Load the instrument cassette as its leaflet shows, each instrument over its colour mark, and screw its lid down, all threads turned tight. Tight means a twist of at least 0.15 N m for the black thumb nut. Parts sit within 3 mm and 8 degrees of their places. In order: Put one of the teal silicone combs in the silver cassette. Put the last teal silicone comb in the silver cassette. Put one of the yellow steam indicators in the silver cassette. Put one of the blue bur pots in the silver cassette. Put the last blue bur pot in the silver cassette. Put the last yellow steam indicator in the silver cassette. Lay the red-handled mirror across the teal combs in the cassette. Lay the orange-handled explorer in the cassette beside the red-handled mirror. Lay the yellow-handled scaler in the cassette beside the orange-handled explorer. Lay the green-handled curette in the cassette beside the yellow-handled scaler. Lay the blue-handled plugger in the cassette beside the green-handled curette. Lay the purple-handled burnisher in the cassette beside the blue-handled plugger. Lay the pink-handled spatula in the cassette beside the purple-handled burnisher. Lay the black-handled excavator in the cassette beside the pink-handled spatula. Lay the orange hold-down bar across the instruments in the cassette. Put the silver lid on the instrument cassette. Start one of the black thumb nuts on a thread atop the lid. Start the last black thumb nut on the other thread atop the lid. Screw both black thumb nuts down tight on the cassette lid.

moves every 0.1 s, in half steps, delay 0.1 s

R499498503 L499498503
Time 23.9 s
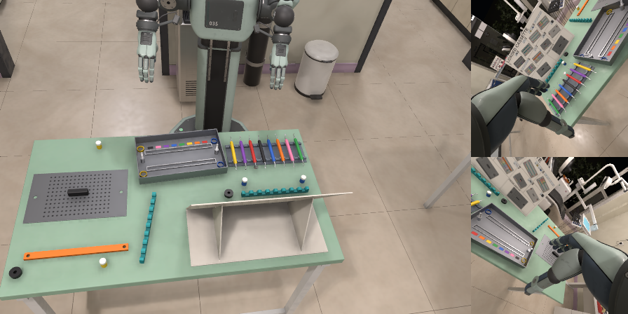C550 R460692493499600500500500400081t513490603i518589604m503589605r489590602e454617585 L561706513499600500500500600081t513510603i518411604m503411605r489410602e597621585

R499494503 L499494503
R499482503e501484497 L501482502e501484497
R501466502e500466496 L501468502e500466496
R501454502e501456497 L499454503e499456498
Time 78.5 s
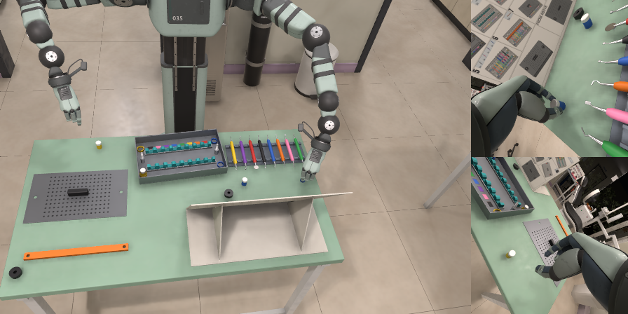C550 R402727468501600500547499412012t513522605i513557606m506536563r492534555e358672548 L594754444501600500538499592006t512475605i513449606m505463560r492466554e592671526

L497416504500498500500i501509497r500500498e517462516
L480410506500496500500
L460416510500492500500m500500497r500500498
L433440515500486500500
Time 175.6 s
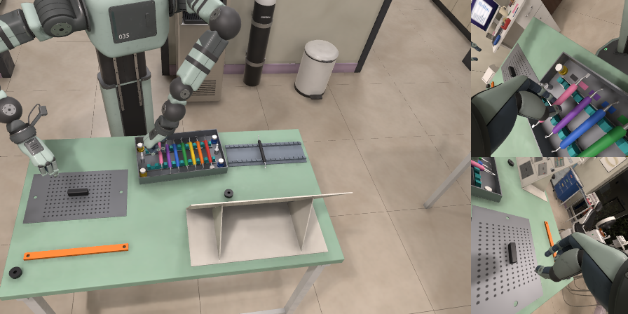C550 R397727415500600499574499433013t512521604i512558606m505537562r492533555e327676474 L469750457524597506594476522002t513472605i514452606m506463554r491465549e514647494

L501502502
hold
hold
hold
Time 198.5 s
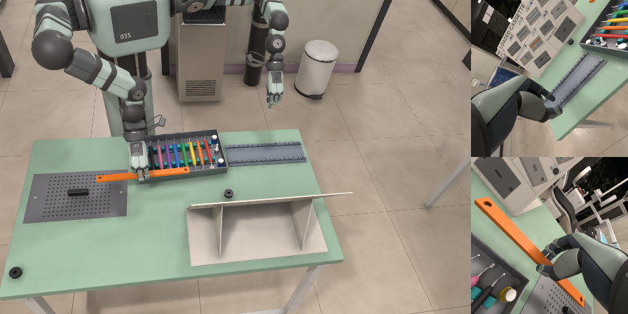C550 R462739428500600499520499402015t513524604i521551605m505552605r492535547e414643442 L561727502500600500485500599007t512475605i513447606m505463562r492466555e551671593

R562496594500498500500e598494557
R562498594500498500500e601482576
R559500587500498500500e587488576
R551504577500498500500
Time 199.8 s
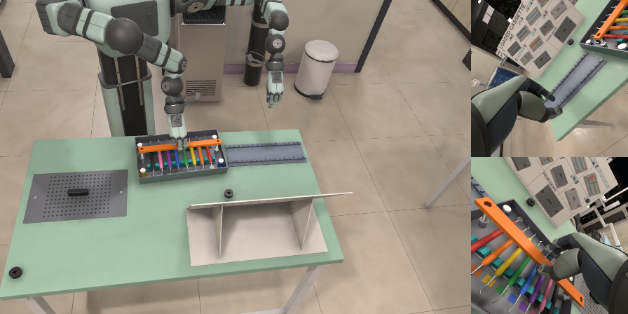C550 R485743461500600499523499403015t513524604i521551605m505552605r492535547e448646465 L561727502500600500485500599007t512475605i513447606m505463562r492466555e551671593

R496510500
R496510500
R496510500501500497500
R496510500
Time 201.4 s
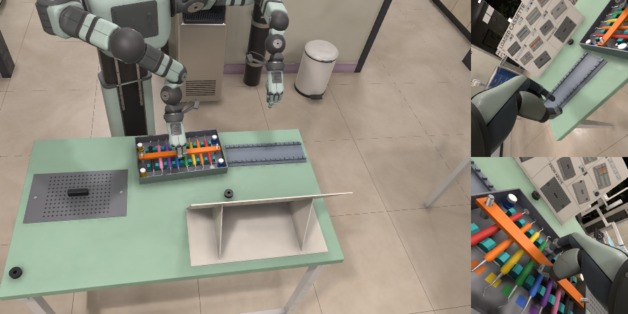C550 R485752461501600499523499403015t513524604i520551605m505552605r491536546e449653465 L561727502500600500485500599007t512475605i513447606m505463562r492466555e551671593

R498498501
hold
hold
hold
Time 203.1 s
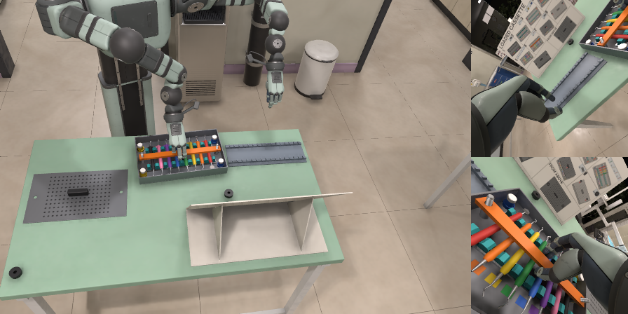C550 R485752461501600500523499403029t512518605i520559605m505559605r491535550e449653465 L561727502500600500485500599007t512475605i513447606m505463562r492466555e551671593

Rm500501500
R496488500r500499504
R496470500
R483456493
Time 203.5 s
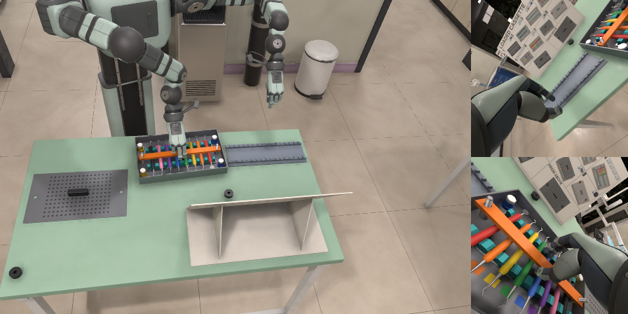C550 R485751460501600499523499403029t513518605i520560605m505560605r492534555e449652465 L561727502500600500485500599007t512475605i513447606m505463562r492466555e551671593

R460450480
R435460466500502500500
R415478454500504500500
R403492449501504502500
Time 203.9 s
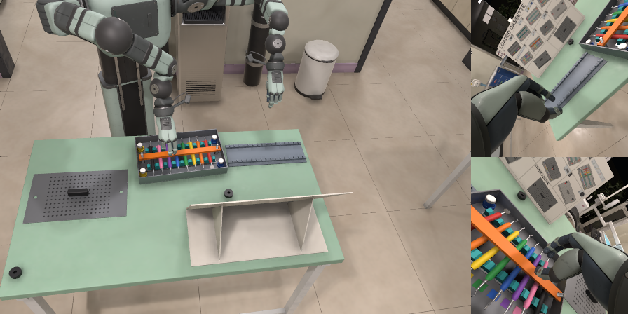C550 R473742454501600499521499402029t513518605i520560605m505560605r492534555e440641458 L561727502500600500485500599007t512475605i513447606m505463562r492466555e551671593

R401496448501504502500e429488447
R402498447
R402500447500502500500
R402500447500504500500
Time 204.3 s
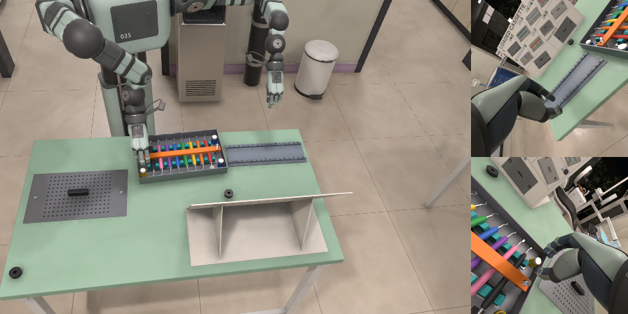C550 R455741444501600500520500402029t513518605i520560605m505560605r492534555e428639450 L561727502500600500485500599007t512475605i513447606m505463562r492466555e551670593

R401498448
R401498448500504500500e377494467
R402498447e364502476
R402500447500504500500e352504489
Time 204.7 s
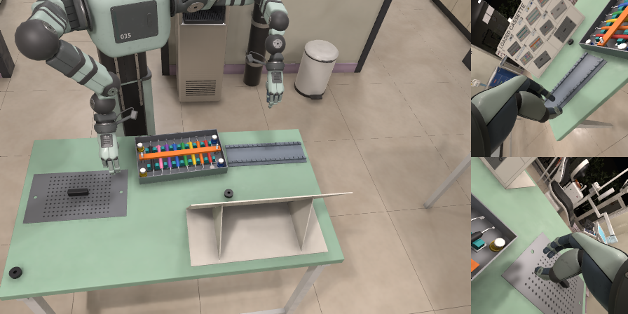C550 R434741433501600500517500401029t513518605i520560605m505560605r492534555e404637441 L561727502500600500485500599007t512475605i513447606m505463562r492466555e551671593

R402500447e347506505
R409508451498502501500e362514516
R419520457498502501500e384528520
R440530471
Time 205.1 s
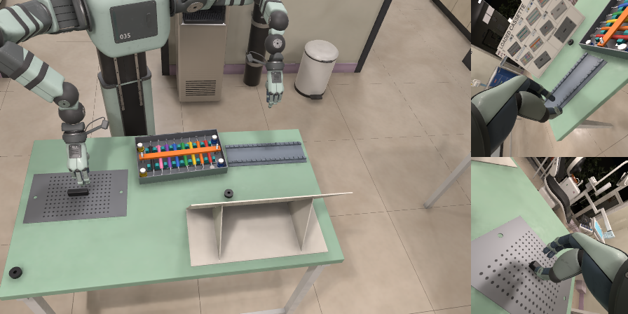C550 R415743422500600499515499401029t513518605i520560605m505560605r492534555e373638442 L560727502500600500485500599007t512475605i513447606m505463562r492466555e551671593

R467534484
R488530495
R497518499
hold
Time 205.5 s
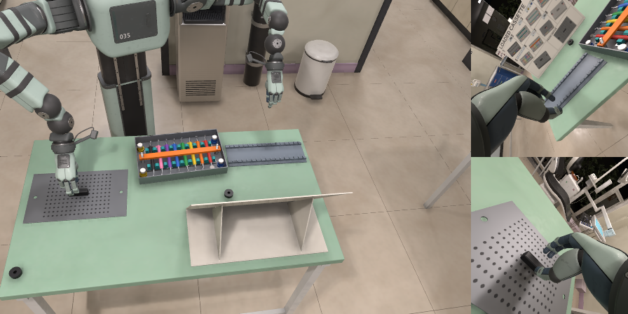C550 R409749418500600499514499401029t513518605i520560605m505560605r492534555e363644443 L560727502500600500485500599007t512475605i513447606m505463562r492466555e551671593

R499500503
hold
hold
hold
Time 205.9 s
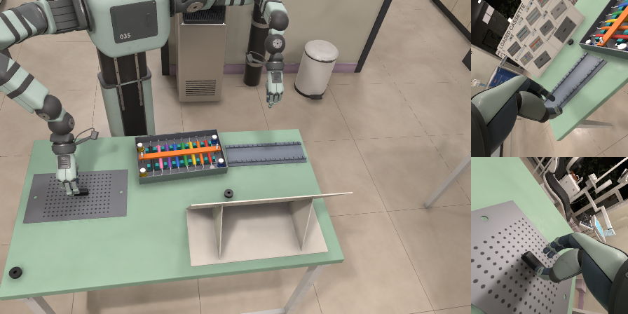C550 R409750418500600499515499401029t513518605i520560605m505560605r492534555e363645443 L560727502500600500485500599007t512475605i513447606m505463562r492466555e551671593

hold
R498512501
R498526501
R496532502
R498530501
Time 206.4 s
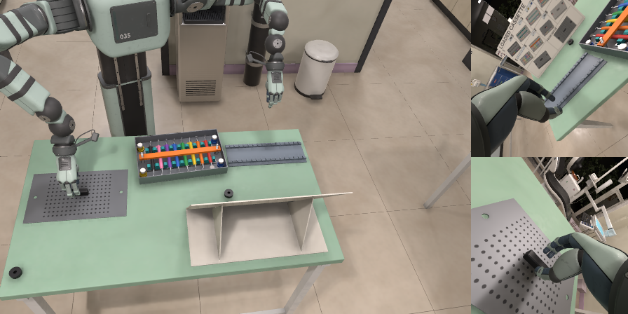C550 R409752418500600499515499401029t513518605i520560605m505560605r492534555e364647442 L560727502500600500485500599007t512475605i513447606m505463562r492466555e551671593

R498524501
R499514503
R497506504
hold
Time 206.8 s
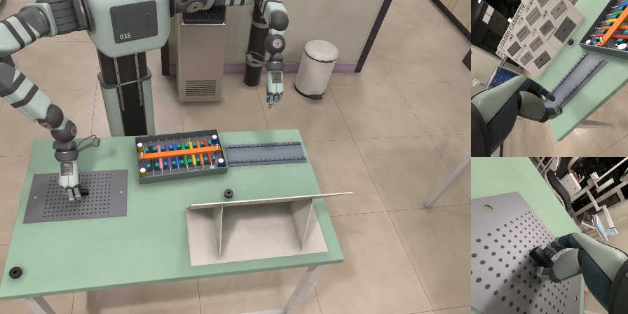C550 R409758418500600499515499401029t513518605i520560605m505560605r492534555e366651441 L560727502500600500485500599007t512475605i513447606m505463562r492466555e551671593

hold
hold
Rt500504500i500497500m500497500
Rt500505500i500495500m500495500
Rt500505500
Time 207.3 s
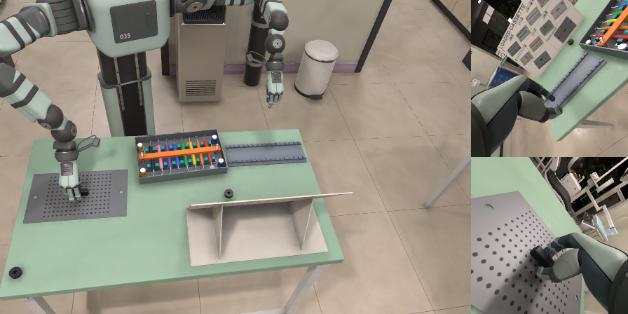C550 R409758418500600499515499401026t513520605i520558605m505559605r492534555e366651441 L560727502500600500485500599007t512475605i513447606m505463562r492466555e551671593

Rt500505500i500495500m500495500
Rt500504500i500495500m500495500
Rt500504500i500495500m500495500
Rt500504500i500499500m500497500
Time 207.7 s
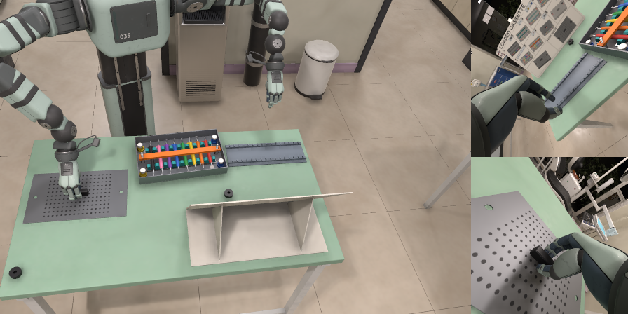C550 R409758418500600499515499401015t513526605i520553606m505553605r492534555e366651441 L560727502500600500485500599007t512475605i513447606m505463562r492466555e551671593

R498500501t500501500i500499500m500499500
Rt501509497i499495498m500496498r500500499
Rt501517494i499490497m499492496r500500498
Rt502522491i498488496m499489495
Rr500500498
Rt502521491i498488496r500500498
Rr500500498
R498494501r500500498
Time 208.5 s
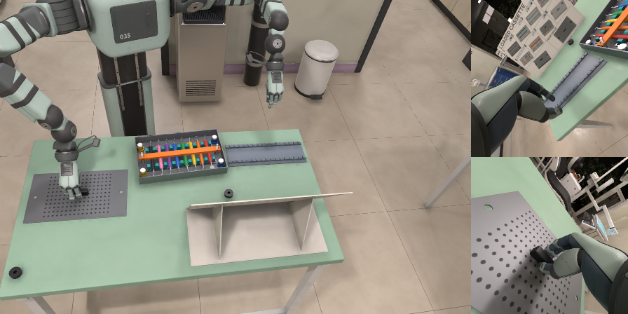C550 R409758418500600499515499401010t513528604i520551605m505551605r492534552e366651441 L560727502500600500485500599007t512475605i513447606m505463562r492466555e551671593

R498486501
R501472502r500500498
R502456504
R508440507
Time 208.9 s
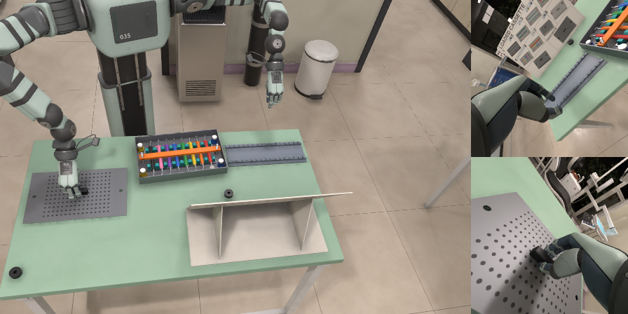C550 R409755418500600500515500401011t513528604i520551606m505552605r492534550e365647442 L560727502500600500485500599007t512475605i513447606m505463562r492466555e551671593

R518432513m500489495r500501498e503460510
R539438523e536458499
R564452536500498500500e586460487
R582468545500496500500
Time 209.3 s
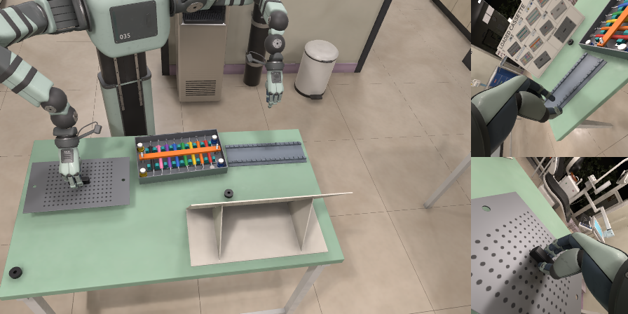C550 R413743421501600499514499401010t513528604i520551606m506552605r492535548e367641443 L560727502500600500485500599007t512475605i513447606m505463562r492466555e551671593

R590482552r500501499
R592490556501498502500
R590494557500498500500
R590494555500498500500
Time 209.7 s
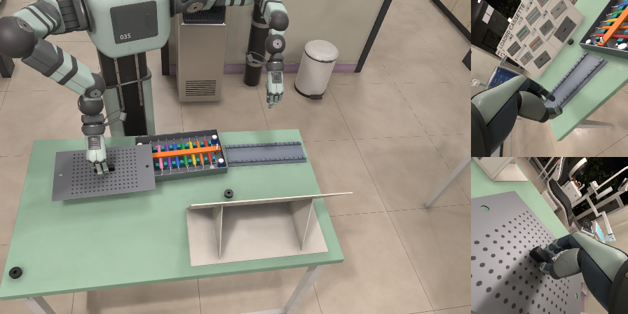C550 R432739431500600500517500401010t513528604i520551605m506552605r492536547e396635441 L561727502500600500485500599007t512475605i513447606m505463562r492466555e551671593

R589494553500496500500
R590492552e599510539
R589494553501498497500
R590494555501496497500
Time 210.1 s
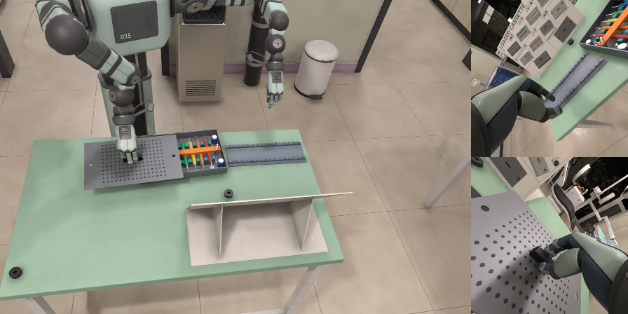C550 R454739443500600499519499402010t512528604i520551605m506552605r492536547e426637450 L561727502500600500485500599007t512475605i513447606m505463562r492466555e551671593

R589492553500496500500
R585494550
R579494547500498500500t504521492
R566498540499496498500
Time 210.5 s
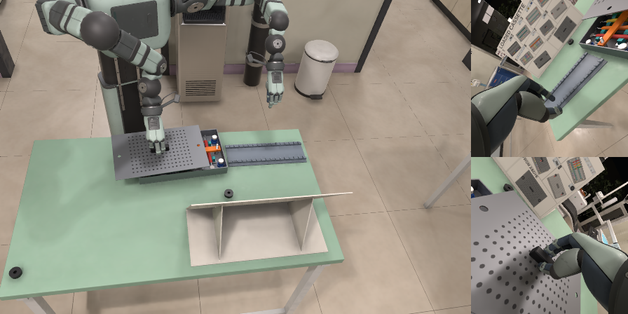C550 R471738453500600500521500402010t512528604i520551605m506552605r492536547e438638458 L561727502500600500485500599007t512475605i513447606m505463562r492466555e551671593

R553502533
R539510523
R523516513e520528512
R508516507
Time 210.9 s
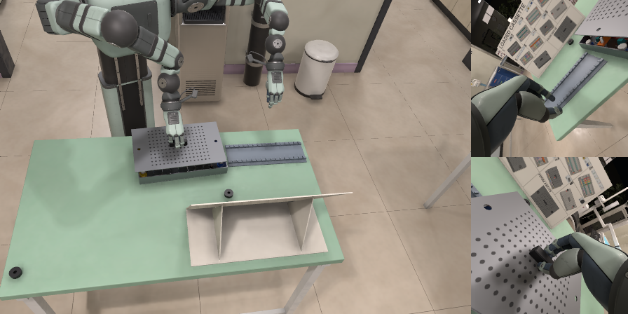C550 R484740460500600499523499403011t514528604i520551605m506551605r492536547e447643466 L561727502500600500485500599007t512475605i513447606m505463562r492466555e551671593

R499508503
R496502502
R496498502
hold
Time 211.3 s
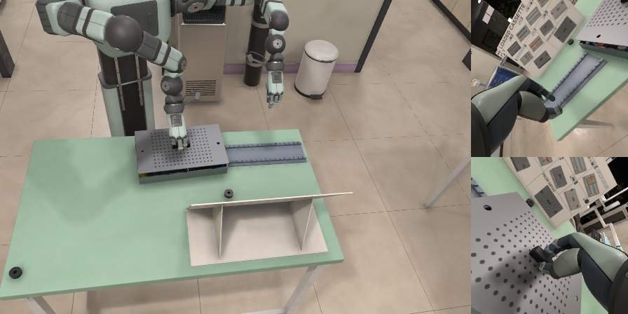C550 R485742461500600499523499403011t514528604i520551605m506551605r492536547e448644466 L561727502500600500485500599007t512475605i513447606m505463562r492466555e551671593

hold
hold
R496500500
R494506501499498498500
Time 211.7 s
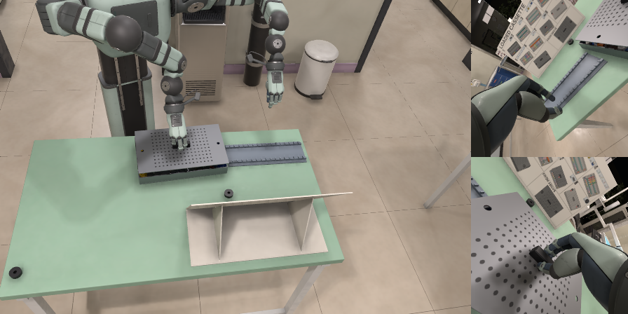C550 R485743461500600499523499403011t514528604i520551605m506551605r492536547e448644466 L561727502500600500485500599007t512475605i513447606m505463562r492466555e551671593

R495508503
R495508503497498499500
R494506501
R495508503
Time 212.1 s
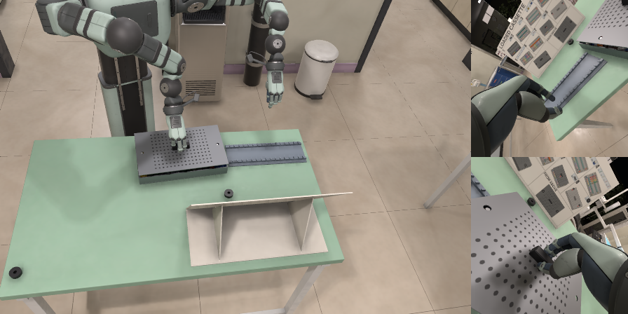C550 R485745461501600498524498403011t514528604i520551605m506551605r492536547e448646466 L561727502500600500485500599007t512475605i513447606m505463562r492466555e551671593

R496508502
R498508501
R497506499
R496506500
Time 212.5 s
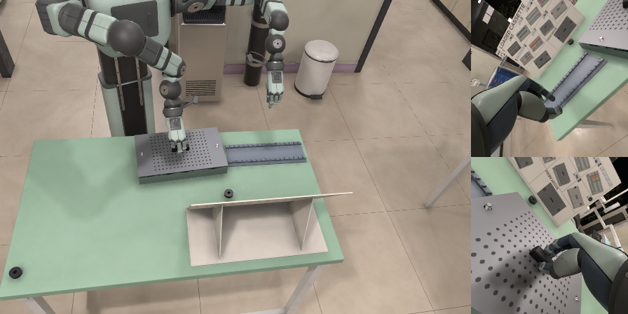C550 R485747461501600498524498403011t514528604i520551605m506551605r492536547e449648466 L561727502500600500485500599007t512475605i513447606m505463562r492466555e551671593

R496504502
hold
R498498501
hold
